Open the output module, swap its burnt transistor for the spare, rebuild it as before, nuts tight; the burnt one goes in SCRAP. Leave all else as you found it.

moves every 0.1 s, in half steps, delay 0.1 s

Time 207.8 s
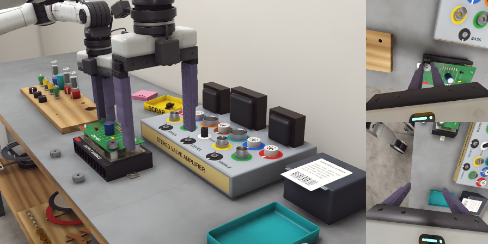C521 R488571412500600500582500557108e435506359 L446598508500600500562500421024e397532565

L499500498500618500500e502502499
L499500498500618500500
L499500498500620500500
L500500500500612500510
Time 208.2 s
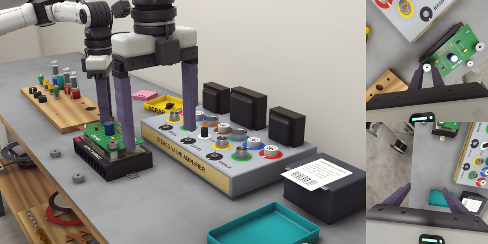C521 R488571412500600500582500557108e435505359 L446598508500600500478500402024e397534565

L500500500500568500500
L500500500500524500500
hold
hold
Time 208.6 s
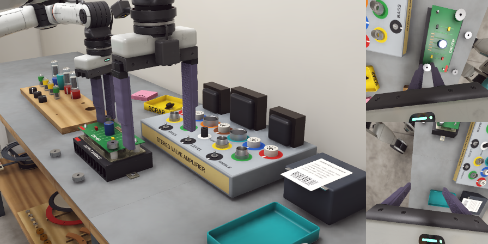C521 R488571412500600500582500557108e435505359 L446598508500600500439500420034e397535565

hold
L500500500500492500500e497492502
L500500500500450500500e499488498
L500500500500406500500
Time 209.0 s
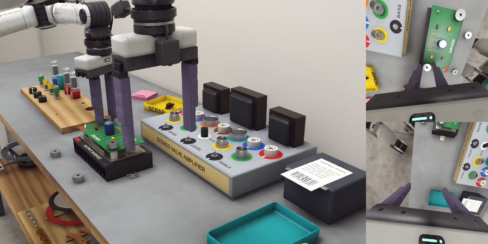C521 R488571412500600500582500557108e435505359 L446598508500600500445500416034e397533565

L500500500500386500500
L500500500500382500500
L500500500500382500500e497490502
L500500500500382500500
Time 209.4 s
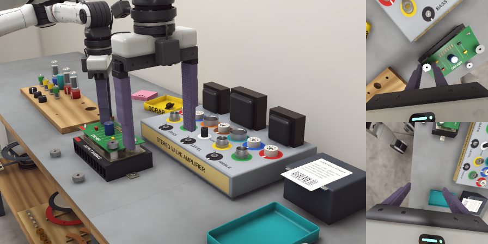C521 R488571412500600500582500557108e435505359 L446598508500600500527500404034e397533565

L500500500500380500500
L500502500500380500500e501492497
L500500500500382500500
L500498500500382500500
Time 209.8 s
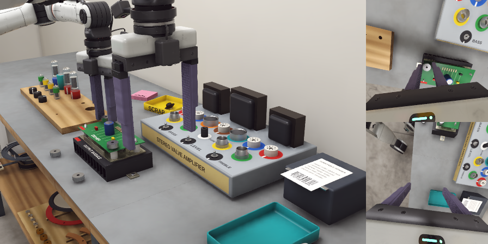C521 R488571412500600500582500557108e435505359 L446598508500600500592500461034e397531565

L500500500500382500500e499490498
L500500500500382500500
L500500500500382500500
L500500500500382500500e501490497
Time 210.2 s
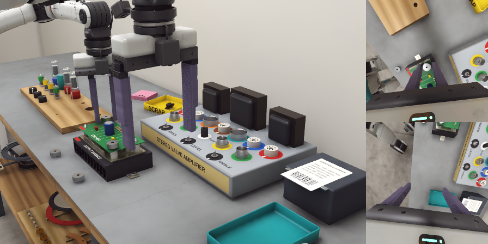C521 R488571412500600500582500557108e435506359 L446598508500600500589500547034e396530564

L500500500500382500500
L500498500500382500500
L498502501498382501500e499492498
L500500500498382501500
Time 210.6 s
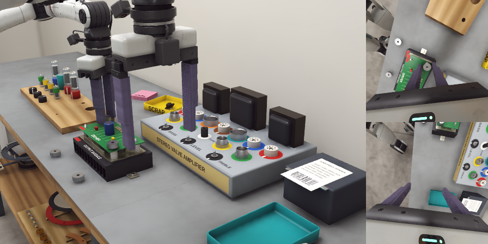C521 R488571412500600500582500557108e435505359 L446598508500600500520500598034e396528564

L502498499500382500500
L500500500500382500500e500486496
L500502500500380500500
L500500500500382500500
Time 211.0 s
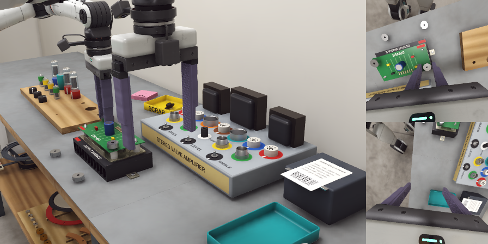C521 R488571412500600500582500557108e435505359 L446598508500600500436500577034e396525564

L500500500500382500500
L500500500500382500500e499490498
L500500500500382500500
L500498500500390500466e498486497
